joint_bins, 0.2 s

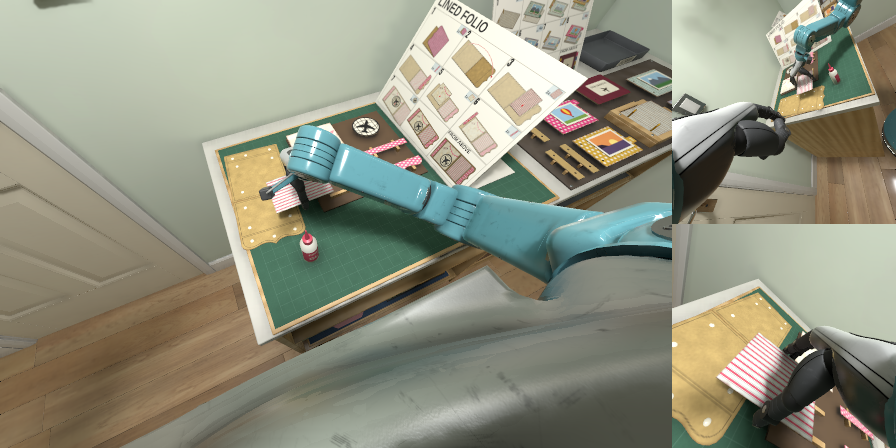R joints 42 21 -49 110 10 -92 53, 512 -100 64, 3 0 -100, 100 -3 3, 94, tips 15 -9 124, 21 100 126, 4 99 125. L joints 52 93 -25 120 117 -72 -26, 380 340 295, 0 0 -100, -58 82 0, 0, tips 32 -78 94, 29 -110 121, 5 -40 64. Torso joints 293. Base. Camera 135 -28 531, 46 -21 -86, -41 -91 0

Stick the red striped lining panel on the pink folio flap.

133 106 119 110 116 125 135 212 128 128 128 128 128 128 128 128 128 128 128 128 128 128 128 128 0 128 128 128 128 128 128 128 128 128 128 128 128 128
